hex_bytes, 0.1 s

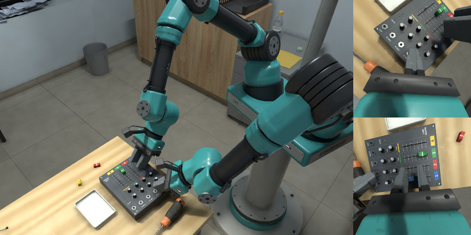R -131 732 618, -46 77 -44, -69 0 72, 24. L -57 752 532, -76 64 7, 10 0 100, 0. Camera 808, 0 65 76, 100 0 0

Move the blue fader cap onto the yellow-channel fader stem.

89C80584D800800800FF3800800800800800800FFF
